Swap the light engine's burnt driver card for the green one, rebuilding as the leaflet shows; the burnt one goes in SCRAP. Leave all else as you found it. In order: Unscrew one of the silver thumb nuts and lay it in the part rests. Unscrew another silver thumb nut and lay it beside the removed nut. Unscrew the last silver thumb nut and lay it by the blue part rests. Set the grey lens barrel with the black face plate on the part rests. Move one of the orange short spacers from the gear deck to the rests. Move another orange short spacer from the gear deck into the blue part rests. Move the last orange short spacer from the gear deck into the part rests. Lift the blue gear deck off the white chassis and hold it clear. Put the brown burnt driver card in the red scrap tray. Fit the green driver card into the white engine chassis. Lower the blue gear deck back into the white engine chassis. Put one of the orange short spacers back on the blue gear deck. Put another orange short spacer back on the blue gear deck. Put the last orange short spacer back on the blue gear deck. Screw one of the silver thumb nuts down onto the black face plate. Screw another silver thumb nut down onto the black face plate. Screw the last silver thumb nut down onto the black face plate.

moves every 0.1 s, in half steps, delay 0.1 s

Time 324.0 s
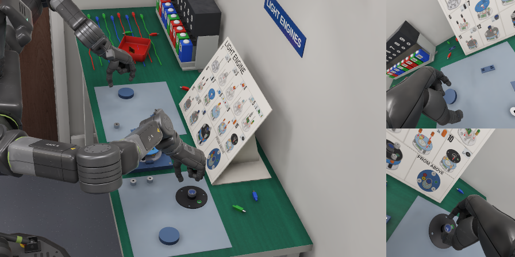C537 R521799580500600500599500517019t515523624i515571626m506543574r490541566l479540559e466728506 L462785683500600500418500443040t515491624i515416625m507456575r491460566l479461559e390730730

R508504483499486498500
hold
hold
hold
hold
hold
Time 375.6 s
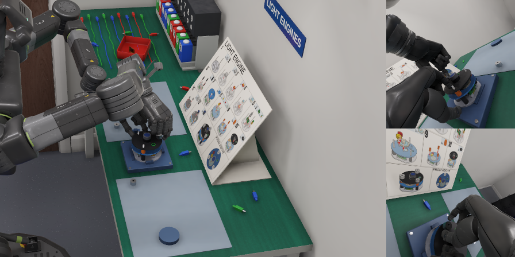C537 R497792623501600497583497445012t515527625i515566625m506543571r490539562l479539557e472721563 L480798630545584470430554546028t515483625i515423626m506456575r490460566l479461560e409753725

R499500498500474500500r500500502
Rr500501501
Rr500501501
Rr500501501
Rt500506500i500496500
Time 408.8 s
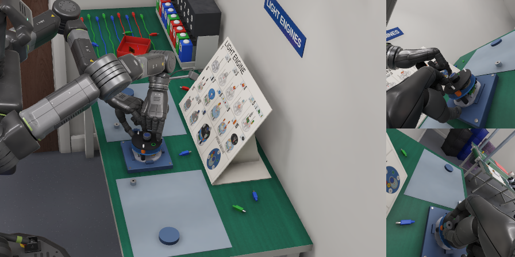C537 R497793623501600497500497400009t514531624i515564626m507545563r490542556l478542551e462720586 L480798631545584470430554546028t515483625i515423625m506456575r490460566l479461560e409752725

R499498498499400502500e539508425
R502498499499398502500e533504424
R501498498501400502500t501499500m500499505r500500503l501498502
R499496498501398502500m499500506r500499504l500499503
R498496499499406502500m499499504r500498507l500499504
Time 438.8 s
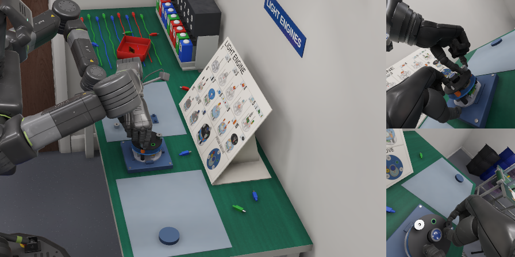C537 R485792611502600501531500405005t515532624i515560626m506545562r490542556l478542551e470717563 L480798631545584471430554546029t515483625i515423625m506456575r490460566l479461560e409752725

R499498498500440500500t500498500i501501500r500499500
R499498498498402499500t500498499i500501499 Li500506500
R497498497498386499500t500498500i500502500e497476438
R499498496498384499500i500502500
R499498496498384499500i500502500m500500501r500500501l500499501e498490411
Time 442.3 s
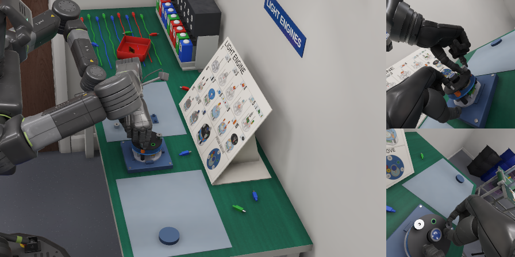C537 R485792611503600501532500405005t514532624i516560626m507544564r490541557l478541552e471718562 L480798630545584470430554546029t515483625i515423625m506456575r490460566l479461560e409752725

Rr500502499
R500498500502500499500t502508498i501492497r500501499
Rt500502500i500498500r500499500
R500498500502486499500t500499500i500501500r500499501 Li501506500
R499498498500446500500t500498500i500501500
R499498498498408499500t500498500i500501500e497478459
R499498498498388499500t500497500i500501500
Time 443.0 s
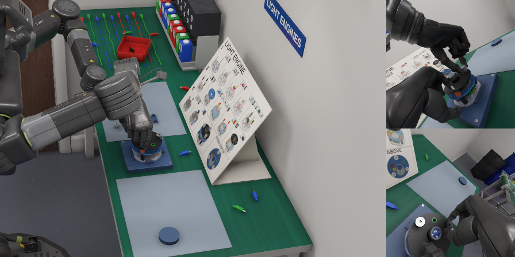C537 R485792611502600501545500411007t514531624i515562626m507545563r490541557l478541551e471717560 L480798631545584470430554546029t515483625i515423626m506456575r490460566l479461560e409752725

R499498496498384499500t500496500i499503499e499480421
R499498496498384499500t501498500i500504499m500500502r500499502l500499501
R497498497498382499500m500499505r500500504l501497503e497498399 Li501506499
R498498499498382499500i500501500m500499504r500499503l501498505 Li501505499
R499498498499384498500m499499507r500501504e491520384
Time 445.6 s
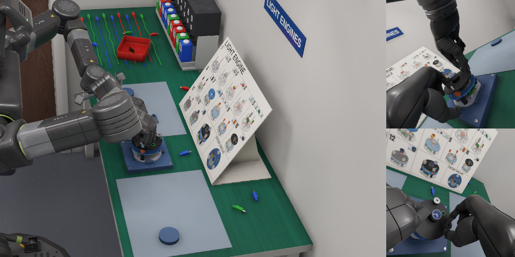C537 R485793611502600502597498477005t513532624i516559625m507544569r491540561l479540555e472717542 L480798630545584471430554546028t515483625i515423625m506456575r490460566l479461560e409752725

R500498500502618501500
R500498500502616501500t505511497m500500497r499501498l500501498e497516571
R498498501501592502500
R498496501501546502500m500500497r500501499l500501498
hold
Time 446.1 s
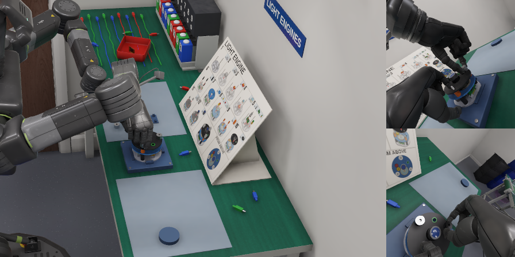C537 R485792611503600501538500408005t514532624i516560625m507544565r490541558l478541552e471719561 L480798631545584470430554546029t515483625i515423625m506456575r490460566l479461560e409752725

Rm500501498r500501499
hold
Rt502507498i501493498
Rt500502500i500498500m500499500
R499498498500490500500t500499500i500501500m500499501r500499501
R499498498499452498500t500498500i500501500e495482483
R499498498499412498500t500498500i500501500 Li500506500
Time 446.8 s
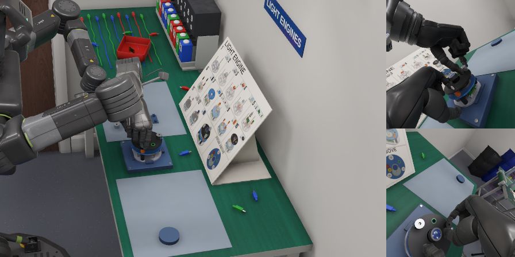C537 R485792611502600501535500406006t515532624i516562626m507544563r490541557l478542551e471719561 L480798631545584470430554546029t515483625i515423625m506456575r490460566l479461560e409752725

R499498496498388499500t500497500i500502500
R499498496498384499500t500499500e500482423
R499498498498384499500m500500502r500500502l500499501
R498498499498384499500t500499500i499502499m500498504l500498504e498498401
R498498499498384499500m500499506r500501504l500499503
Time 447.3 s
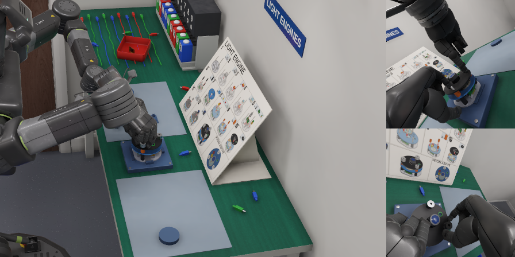C537 R485792611502600502595499467010t515529624i516564626m507544564r490541558l478542551e471714546 L480798630545584470430554546028t515483625i515423626m506456575r490460566l479461560e409752725

R499498496499386498500i499501500r500500504l501499505e489516387
R499498496499386498500l501499504
R499498496499396498500m500500502r500500502l501499504
R501498498499430498500m499500502r500500502
Rm499500502r500500502
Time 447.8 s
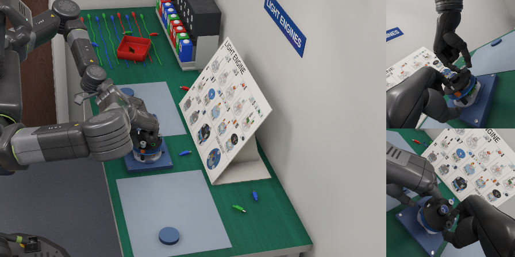C537 R485792611502600501580498560011t514528624i515566626m507543570r490541563l479539558e468719520 L480798630545584470430554546028t515483625i515424626m506456575r490460566l479461560e409752725

Rm500500502r500500502l500500501 Li501505499
Rm500500502r500500502
Rm500500502
Rt501504501i501494500m500501502
Rm500501502 Li501505500
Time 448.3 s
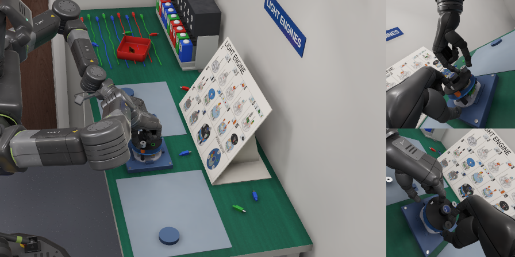C537 R485792611502600502572497570011t514528624i515566626m506542573r490541566l479539560e468720517 L480798630545584470430554546028t515483625i515423625m506456575r490460566l479461560e409752725

R498500501t501504500i501494500
Rt500503500i500494500
Rt500505499i500496499
Rt501509497i501492497m500500498r500500498l500500498
R498500499500524500500t502514496i502489496m500500497r500500497e509508516
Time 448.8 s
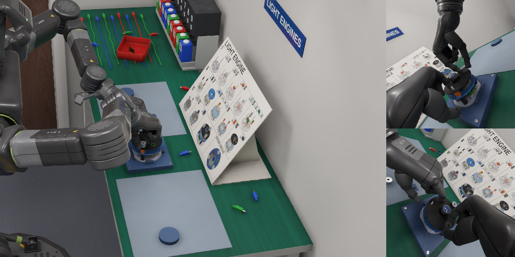C537 R485792611502600502572497570006t515531625i515560626m506543574r490541566l479539559e468720517 L480798630545584470430554546028t515483625i515423625m506456575r490460566l479461560e409752725

R498500499501566502500t502513496i502489496m500500497l501500497
R498498501502600501500m500500497r500500497
R498498501502616501500t502511497m500500497r500500497l501501498
R500498500502618501500m500500497l500500498e514486617
R500498500502618501500m500500497r500500497l500500498e503478615 Li501504500
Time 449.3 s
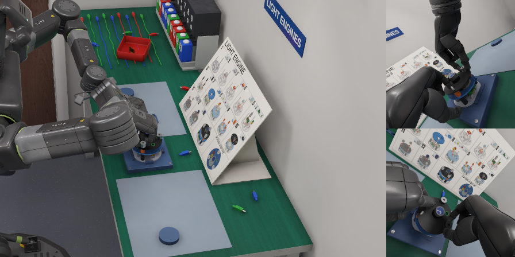C537 R485792611502600502600498510004t514532624i516560625m507544570r491541561l479540556e472719530 L480798630545584470430554546028t515483625i515423625m506456575r490460566l479461560e409752725

R500498500502618499500
R498498501500618500500m500500497r499500497l500501498e498500598
R498498501501618502500
R500498500503616503500t504512496m500500497r500501498l500501498e493506571
R500498500502594501500e488496555 Li501505499
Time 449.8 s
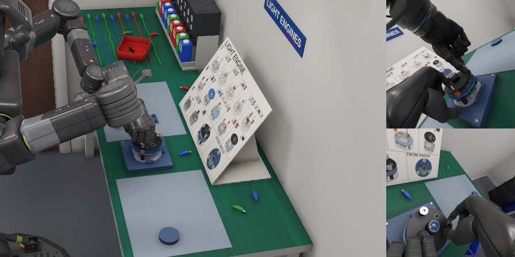C537 R485792611502600501562500421004t513532624i516560625m507544566r490540558l479540553e472718555 L480798631545584470430554546029t515483625i515423626m506456575r490460566l479461560e409752725

R500496500502550499500
Rt504511497m500501498r499501499l500501499
R499498498
hold
Rt503508498i501491497r500501499 Li500505500
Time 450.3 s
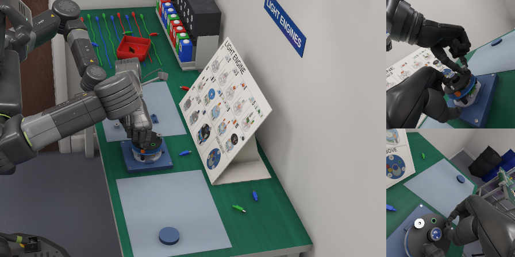C537 R485792611503600501534500406005t514533624i516560625m507545563r490542556l478542551e471718562 L480798631545584471430554546029t515483625i515423625m506456575r490460566l479461560e409752725

Rt501503499i501497499r501500500
R500496500500492500500t500499500i500501500m500500501
R501496498500456500500t500499500i500501500r500499501
R501498498498416501500t500498500i500501500e496478464 Li501506500
R499498496498390499500t500497500i500502500
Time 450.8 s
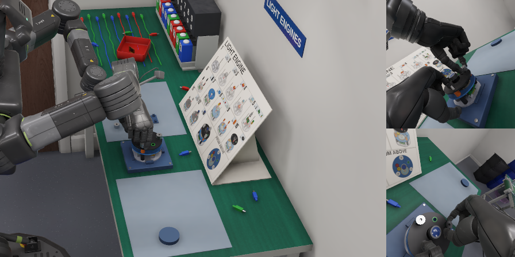C537 R485792611502600502550500414007t514532624i516563626m507545563r490541557l478542551e471717561 L480798631545584470430554546029t515483625i515423625m506456575r490460566l479461560e409752725

R497498497498384499500t500496500i500503500
R499498498498384499500e500488411
R499498498498384499500t500499500m500498503r500500502l500500502
R499498498498384499500t501500500m500499507r500501504l500498505e495504391
R497498497499384498500i499500500m500499507r500499506l500499503
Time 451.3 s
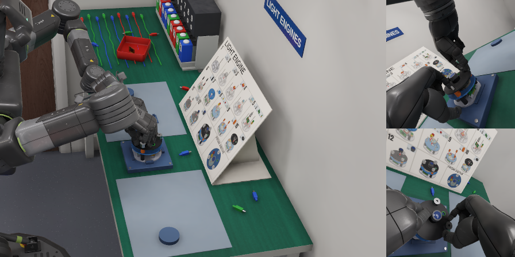C537 R485792611502600501600498495012t514528624i516566626m507544565r490541558l478542552e470713542 L480798630545584470430554546028t515483625i515423626m506456575r490460566l479461560e409752725

R499498496499386498500r500499503l501498505e487526387
R499498496499394498500m499501503r500500502l501499504
R502498499499428498500m499500502r500500502l501499503
R502498499502468499500m500500502l500500502
Rm500500502r500500502 Li501505499
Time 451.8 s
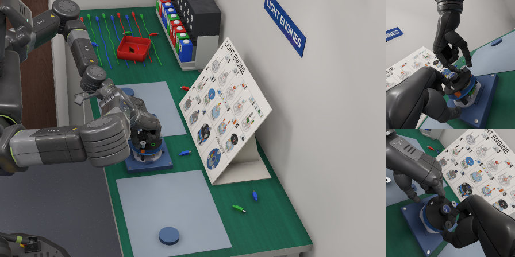C537 R485792611503600501572497569012t515528624i515566626m506543572r490541563l479539558e468718518 L480798630545584471430554546028t515483625i515424626m506456575r490460566l479461560e409752726

R499498498500500500500m500500502r500500502
Li500505499
hold
Rt500504500i501493499
R498500501
Rt500504500
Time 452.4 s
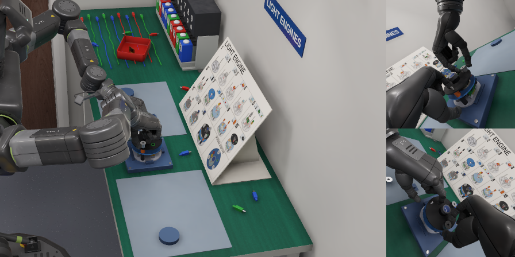C537 R485792611503600502571497570008t515530624i515562625m506543574r490540566l479539559e468719517 L480798630545584470430554546028t515483625i515423625m506456575r490460566l479461560e409752725

Rt500501500i500501500
Rt501503499i500497499 Li501505500
R499500498t501508498i501492498m500500497r500500498l500500498
R499500498501522502500t502511497i502489497r500500497l501500497e508508512
R499500498501562502500t501510497m500500497
R498500501502598501500t501511497i501490497m500500497r500500497l501501497
R498498501502614501500t502510497m500500497r500500497
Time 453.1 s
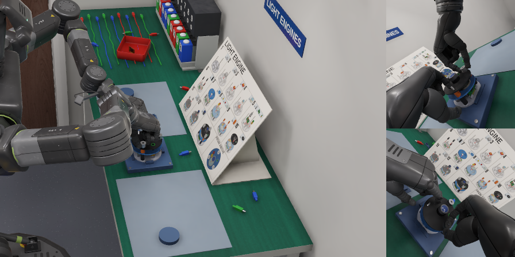C537 R485792611502600501587498549005t514532624i516560625m506543571r490540563l479539557e469719521 L480798630545584471430554546028t515483625i515424625m506456575r490460566l479461560e409752725

R498498501502618501500m500500497l500500498 Li501504500
R498500501502616501500m500500497r500500497l500500498e505486617
R498500501502616499500e496482613
R499498498500618500500t504510497m500500497r500501497l500501498
R499498498501616502500e498512584
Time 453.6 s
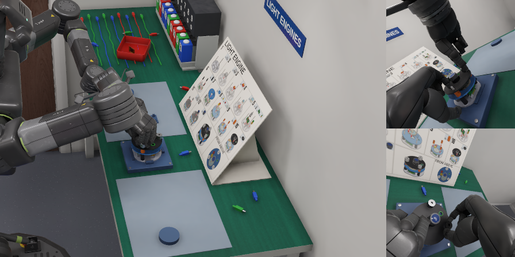C537 R485793611502600502589499454005t513532624i516560625m506544567r490540559l479540553e472716547 L480798630545584470430554546028t515483625i515423626m506456575r490460566l479461560e409752725

R500498500503616503500m500500497l500501498
R498498501502598501500m500501498r499501499e496512553
R498498499500556500500
R498498499500520500500
Rm500501499r500501499
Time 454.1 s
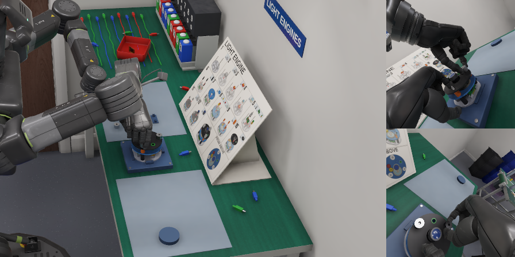C537 R485792611503600501534500406005t514532624i516560625m507545563r490542557l478541551e471719562 L480798631545584470430554546029t515483625i515423626m506456575r490460566l479461560e409752725

hold
R500498500t502508498i501492497
Rt501503499i501497499m500499500
R500498500500494500500t500499500i500501500m500499501r500499500 Li501505499
R499498498500460500500e496484485
R499498498499418498500t500498500i499501500 Li500505499
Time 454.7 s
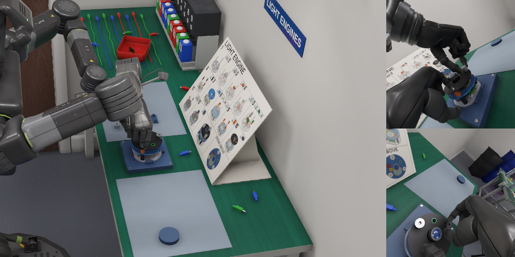C537 R485792611502600501537500407007t514532624i516562625m507545563r490542556l478541551e471719562 L480798631545584470430554546029t515483625i515423625m506456575r490460566l479461560e409752725

R499498496499392498500t500497500i500501500
R499498496498386499500e499482430
R499498496498386499500t500499500i500502500r500500501l500500501
R498498499497384497500i500502500m500501503r500499504l501498503
R498498499498386499500t501499501m500499504r500499503l500498505e499510390
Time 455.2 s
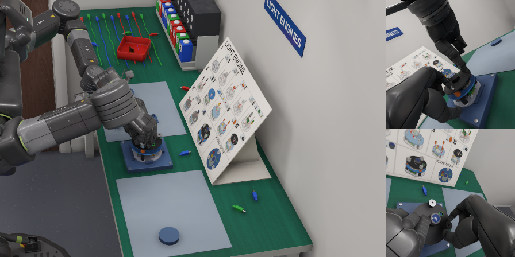C537 R485793611502600501596499474010t514529624i515564625m507545564r490541557l478541552e470714547 L480798630545584470430554546029t515483625i515423625m506456575r490460566l479461560e409752725

R499498498498386499500i500501500m500497506r500499506l500499503e491512386 Li501506500
R499498498498386499500m500499506l500500502
R499498496499392498500m500500505r500500504l501500502e485528400
R501498498501422498500m500501504r500500502
Rr500500502l500500502
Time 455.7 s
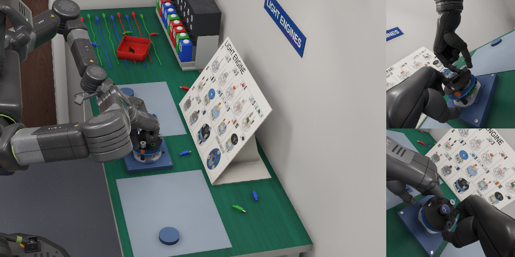C537 R485792611502600501577497564012t515528625i515566625m507543572r490540564l479539557e469718522 L480798630545584470430554546028t515483625i515423625m506456575r490460566l479461560e409752725

R500498500500492500500r500500502l500500502 Li501505500
hold
hold
Rt500505500i500495500l500500501
R499500498t500506500
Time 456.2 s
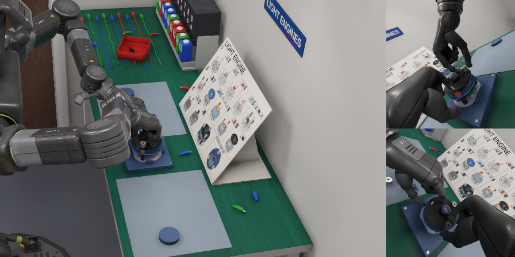C537 R485792611503600501572497570012t515528625i515565625m507543574r490540566l479539559e468719518 L480798630545584470430554546028t515483625i515423626m506456575r490460566l479461560e409752725

Ri500495500
Rt500500499i501494500
R499498498500502500500t500503499i500498499
R499500498500508500500t500508498i501494498r500500499l501500499
R498500499501544502500t501512497i501491496m500500497r500500497l501500497e516514527 Li501505500
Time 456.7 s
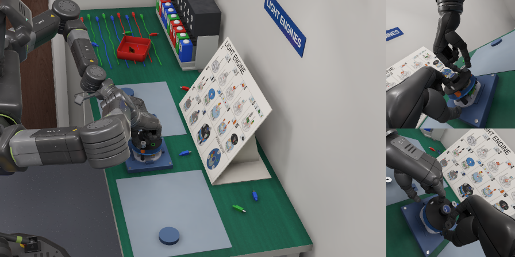C537 R485792611503600501573497569006t515531624i516560626m507543574r490540566l478539559e468719518 L480798630545584470430554546028t515483625i515423626m506456575r490460566l479461560e409752725

R498500499502586501500t501513496i502489496
R498498501502610501500m500500497r500500497l501500497e523490597
R498498501502614501500m500500497r500500497l500500498
R500498500502616501500m500500497r500500497l500500498e508484618 Li500504499
R500498500502616501500m500500497r500500497l500500498e498482615
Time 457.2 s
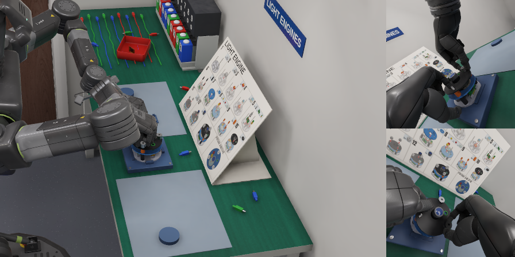C537 R485793611502600502600498499004t514533624i516560625m507544569r490540562l479539555e472719534 L480798630545584470430554546028t515483625i515423626m506456575r490460566l479461560e409752725

R500496500502616501500
R500498500502618501500t504512497m500500497r500501497l500501498e497504588
R499498498501616502500
R500498500501608502500e493508566 Li501505500
R500498500501572502500m500501498r499501498l500501499 Le500508500
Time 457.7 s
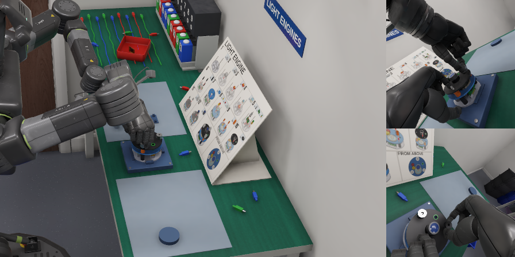C537 R485793611502600501554500416004t514532624i516560625m507544565r491541558l479540553e472718557 L480798630545584470430554546029t515483625i515423625m506456575r490460566l479461560e409752725

hold
hold
R500496500502500499500t504512497i501489497m500501499r500502499l500501499
hold
R500498500
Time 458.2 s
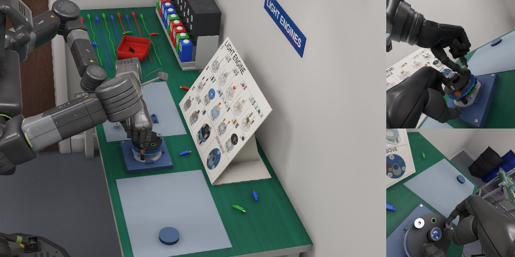C537 R485792611502600501534500406005t514533624i516561625m507545563r490542556l478542551e471719561 L480798630545584470430554546029t515483625i515423625m506456575r490460566l479461560e409753726

Rt502505498i501494498r499500500
Rt499499500i500499500r500499500l500499501
R499498498500476500500i500501500
R499498498499434498500t500498500
R499498498498400499500t500498500i500502499e495474454
R499498496498386499500t500497500i500502499
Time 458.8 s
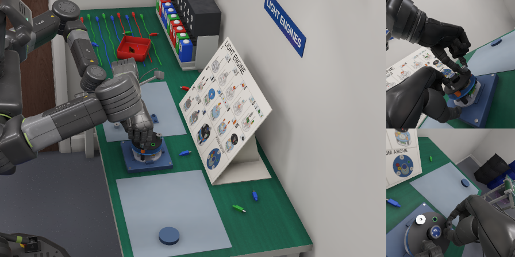C537 R485793611502600502551500414008t514532624i515563626m507545563r490542556l478541552e471718559 L480798631545584470430554546029t515483625i515423625m506456575r490460566l479461560e409753726

R499498496498384499500i500503500 Li500506500
R499498496498386499500t501498500i500502500m500500502r500499502l501500502e499492407
R499498498498386499500m500497505r500499503l501499504
R499498498498386499500m500499504r500499507l501499503e492510390 Li501505499
R499498498498386499500m499499507r500499506l501498503
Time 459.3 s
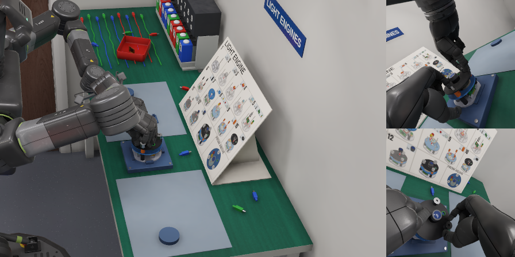C537 R485792611502600501600498495012t514528624i515566625m507545565r490541558l478541553e471715539 L480798630545584470430554546028t515483625i515424626m506456575r490460566l479461560e409753726

R499498496499384498500l501498503e484530390
R499498496499410498500m499500505r500500502
R499498498501452498500m500500502r500500502l500500502
Rm500500502r500500502
Rl500500501
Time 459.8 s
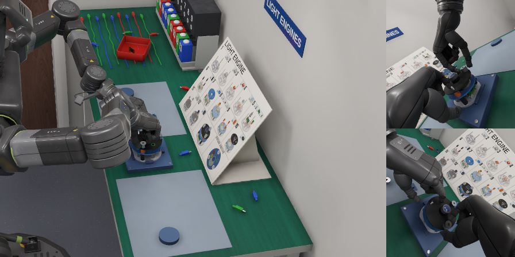C537 R485792611503600501572497569011t515528624i515566625m506543573r490540564l479538558e468720518 L480798630545584471430554546028t515483625i515424625m506456575r490460566l479461560e409753726

Rl500500501
R499498498t500503500i499499500
Rt501505500i500497500
Rt500505500i500496500
Rt500499500i500496500
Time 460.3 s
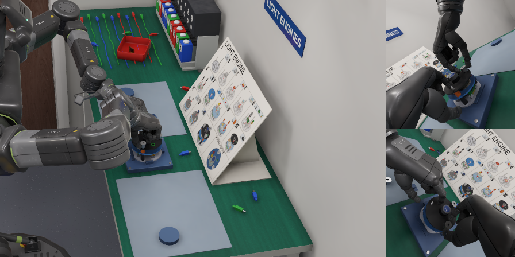C537 R485792611503600502572497569008t515531624i515565625m506543574r490540566l478539559e468720517 L480798630545584470430554546028t515483625i515423625m506456575r490460566l479461560e409753726

Rt500499500i500496500
R500500500i500496500
R499500498501508502500i500497500
R498500499501544502500t501505499i501497499e516512527 Li500505500
R498500499501584502500t501510497i501493497m500500498r500500498l501501498
R498500501502610501500t501511497i501491497m500500497r500500497
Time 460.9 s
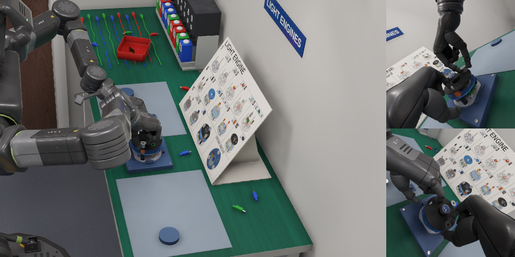C537 R485792611502600502579497561007t515530625i516561626m506543574r490540566l478539559e469721519 L480798630545584471430554546028t515483625i515423625m506456575r490460566l479461560e409753726

R498498501502616501500t501510497i501490497m500500497l501501497e516482616
R498498501502616501500t502510497m500500497r500500497
R500498500502616501500m500500497r500500497l500500498e497478617 Li501505500
R500498500501616502500m500500497r500500497l500500498
R499496498501616502500
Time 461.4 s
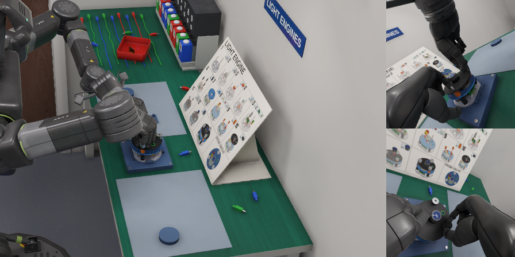C537 R485793611502600502595499470005t513532624i516560625m506544570r490540562l479540556e473718544 L480798630545584470430554546028t515483625i515423625m506456575r490460566l479461560e409753726

R498498499501614502500t504511497m500500497r500500497l500501498e499516573
R498498499502608501500e489498565 Li501505500
R498498501500572500500
R500496500500532500500m500500497r500501498l500501498
hold
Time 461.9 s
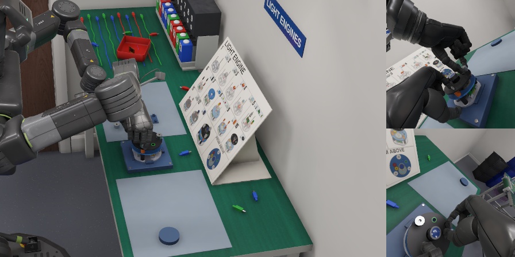C537 R485793611502600501538500408005t513532624i516560625m506544566r490540558l479541553e471718561 L480798631545584470430554546029t515483625i515423626m506456575r490460566l479461560e409753726

Li501505499
Rt505510498m500501499r499501499
Rt502505499i501495498r500501500
Rt499500500i500499500m500500501r500500501
R499498498500476500500t500499500i500501500m500499501r500499501e496488493
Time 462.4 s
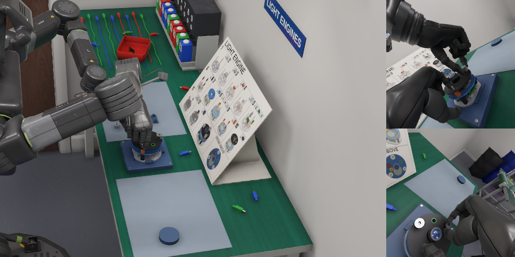C537 R485793611502600501535500406005t514532624i516561625m506545563r490542556l478542551e471718562 L480798631545584470430554546029t515483625i515423625m506456575r490460566l479461560e409753726

R499498498499436498500t500498500i500501500 Li500505500
R499498498499402498500t501498500i500502500
R498498499498388499500t500498500i500502500e499480436
R499498496498384499500i500503500l500500501
R499498496498386499500t501499500m500500505r500500503l500499501e498492409
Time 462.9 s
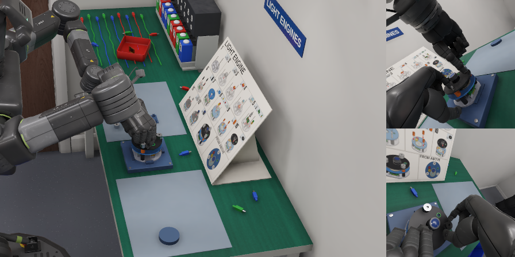C537 R485792611502600501586499449009t513529624i516564625m506544564r490541557l478542551e470715553 L480798630545584470430554546028t515483625i515423626m506456575r490460566l479461560e409753726

R499498498498386499500t501499500m500500504l501498505
R498498499498388499500m500500503r500501505l500499504e495512391
R499498496498388499500t501499500m500498504r500500505 Li501505499
R499498496499388498500r500500504l500500502e485526392
R499498498499410498500m500499503r500499503
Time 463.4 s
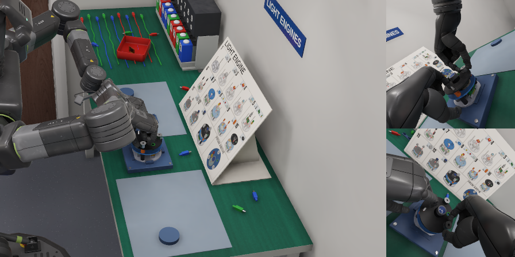C537 R485792611502600501590498543011t515528624i516566625m507542570r490541563l478540556e469716528 L480798630545584470430554546028t515483625i515423625m506456575r490460566l479461560e409753726

R500498500501450498500m500501502r500500502l500500502
Rl500500502
R500498500m500501502
R499498498
Rt500502500i500497500m500501502l501499501
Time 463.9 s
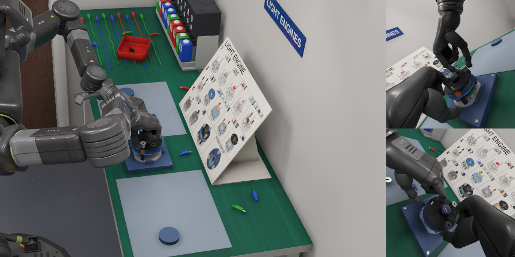C537 R485792611503600502572497569011t515528624i516566625m507543573r490540566l478540559e468719518 L480798630545584470430554546028t515483625i515423625m506456575r490460566l479461560e409753726

Rt500504500i500495500 Li500505500
Rt500504500i500495500
Rt500504500i500495500
Rt500499500i500498500
R499500498499502502500t501504499i501495498m500500499l500500499
R499500498501508502500t501508498i502491497m500500497r500500497l500500498 Li501505500
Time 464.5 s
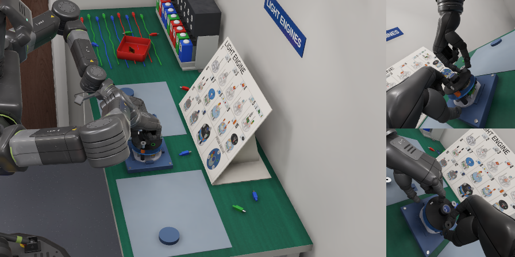C537 R485792611503600502573497569007t515531624i515561626m507543574r490540566l479539560e468719518 L480798630545584470430554546028t515483625i515423625m506456575r490460566l479461560e409753726

R498500499501542502500t501511497i502489496l501500497
R498500499502580501500m500500497r500500497e511480572
R498500501502604501500t501510497i501489496m500500497r500500497l501501497
R498498501502612499500i501489497m500500497r500500497e511474613
R498498501501614502500t503511497i501490497m500500497r500500497l500500498
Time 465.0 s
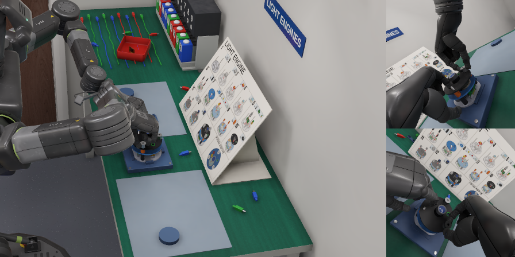C537 R485793611502600502595498530005t514532624i516559625m507544570r490540562l479539556e470716528 L480798630545584471430554546028t515483625i515423625m506456575r490460566l479461560e409753726

R498498501501616502500t504511497m500500497r500500497l500500498e504492611
R498498501502616501500
R498498501502614499500m500500497r500501497l500501498
R500498500502614501500e500520577
R500498500502610501500m500500497
